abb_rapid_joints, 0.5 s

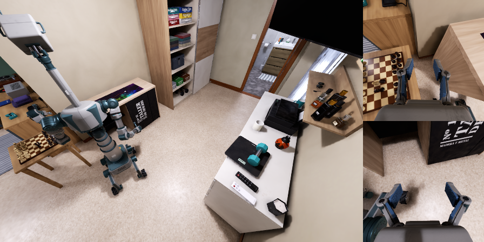R joints -22 -9 37 88 70 -39 92, 247 -362 447, 73 6 -68, 9 -100 0, 96. L joints 28 14 24 125 23 -101 170, 531 396 915, 77 0 -63, 0 -100 1, 48. Torso joints 266. Base. Camera -1084 -246 1789, 58 -40 -71, -57 -82 0
T_ROB_R: MoveAbsJ [-22.4,-8.9,36.6,87.8,70.1,-39.5,92.3], vmax, fine, tool0;
T_ROB_R: g_MoveTo 96.0;
T_ROB_L: MoveAbsJ [27.9,13.7,23.8,125.5,23.4,-101.0,169.6], vmax, fine, tool0;
T_ROB_L: g_MoveTo 48.2;
Set_torso [265.8];
Set_base [0.0,0.0,0.0];

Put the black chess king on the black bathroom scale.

T_ROB_R: MoveAbsJ [-22.4,-8.8,36.7,87.7,70.3,-39.6,92.2], vmax, fine, tool0;
T_ROB_L: MoveAbsJ [28.0,13.7,23.5,125.6,23.1,-101.1,169.8], vmax, fine, tool0;
Set_base [6.2,55.6,11.9];
